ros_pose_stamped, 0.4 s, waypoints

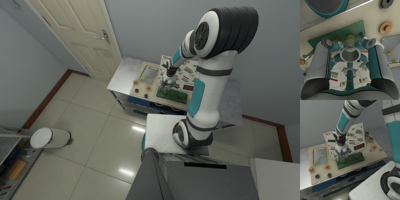R 479 70 174, 0 -1 -100, 100 7 0, 50, tips 0 -32 146, 32 -10 146, 20 27 146, -19 27 146, -30 -10 146. Base. Camera 2 192 919, 40 2 -92, 6 -100 0
pose: {position: {x: 0.4788, y: 0.0699, z: 0.1744}, orientation: {x: 0.681, y: 0.733, z: -0.004, w: 0.000}}
gripper: {position: 0.0497}
thumb: {thumb_x: 0.0000, thumb_y: -0.0317, thumb_z: 0.1462}
index: {index_x: 0.0315, index_y: -0.0102, index_z: 0.1459}
middle: {middle_x: 0.0198, middle_y: 0.0273, middle_z: 0.1462}
ring: {ring_x: -0.0194, ring_y: 0.0268, ring_z: 0.1463}
little: {little_x: -0.0303, little_y: -0.0101, little_z: 0.1463}
base: {forward: 0.0000, left: 0.0000, turn_left: 0.000}

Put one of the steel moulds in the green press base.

pose: {position: {x: 0.4794, y: 0.0725, z: 0.1641}, orientation: {x: 0.676, y: 0.737, z: -0.001, w: 0.002}}
gripper: {position: 0.0350}
thumb: {thumb_x: 0.0000, thumb_y: -0.0158, thumb_z: 0.1388}
index: {index_x: 0.0105, index_y: -0.0025, index_z: 0.1359}
middle: {middle_x: 0.0056, middle_y: 0.0074, middle_z: 0.1355}
ring: {ring_x: -0.0054, ring_y: 0.0071, ring_z: 0.1358}
little: {little_x: -0.0078, little_y: -0.0023, little_z: 0.1349}
base: {forward: -0.0001, left: -0.0001, turn_left: 0.000}
